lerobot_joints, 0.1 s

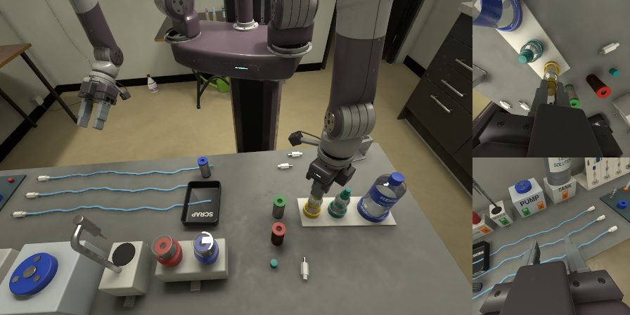R joints 33 16 56 106 -42 -55 2, 457 -297 201, 83 12 -54, 14 -99 0, 47. L joints 30 31 38 89 1 22 34, 389 377 119, 1 0 -100, 91 -42 1, 17. Torso joints 798. Base. Camera 730 337 596, -58 -32 -75, -41 91 -7
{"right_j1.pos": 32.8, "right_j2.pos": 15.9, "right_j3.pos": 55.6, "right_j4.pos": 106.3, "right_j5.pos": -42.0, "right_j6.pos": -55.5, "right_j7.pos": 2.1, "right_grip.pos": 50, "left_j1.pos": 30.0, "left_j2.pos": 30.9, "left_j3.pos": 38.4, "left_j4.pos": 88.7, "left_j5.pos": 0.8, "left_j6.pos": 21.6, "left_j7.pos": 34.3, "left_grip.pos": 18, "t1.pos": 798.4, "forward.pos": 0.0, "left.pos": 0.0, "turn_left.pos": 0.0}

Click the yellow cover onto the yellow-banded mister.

{"right_j1.pos": 32.8, "right_j2.pos": 15.9, "right_j3.pos": 55.6, "right_j4.pos": 106.3, "right_j5.pos": -42.0, "right_j6.pos": -55.5, "right_j7.pos": 2.0, "right_grip.pos": 50, "left_j1.pos": 30.0, "left_j2.pos": 30.9, "left_j3.pos": 38.4, "left_j4.pos": 88.7, "left_j5.pos": 0.8, "left_j6.pos": 21.6, "left_j7.pos": 34.3, "left_grip.pos": 30, "t1.pos": 798.5, "forward.pos": -0.1, "left.pos": 0.0, "turn_left.pos": 0.0}
